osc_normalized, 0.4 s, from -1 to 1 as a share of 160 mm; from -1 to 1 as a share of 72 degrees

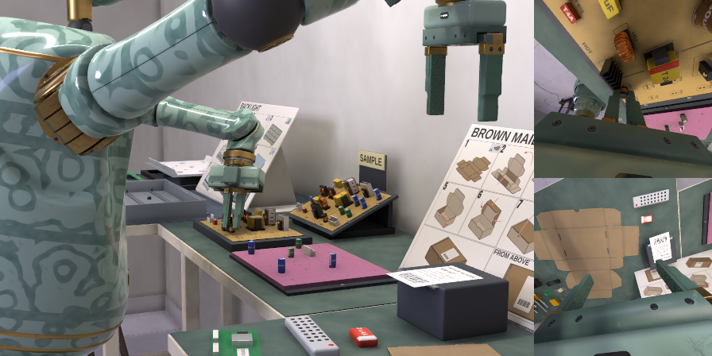R 507 -426 323, 0 0 -100, 0 100 0, 110. L 411 328 43, -21 -32 -92, 84 -54 0, 12. Base. Camera 26 -1262 374, 28 95 -14, 96 -28 0

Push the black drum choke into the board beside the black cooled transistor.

[0.000, 0.000, 0.000, 0.000, 0.000, 0.000, -1.00, -0.001, -0.001, -0.042, 0.000, 0.000, 0.000, 0.99, 0.000, 0.000, 0.000]
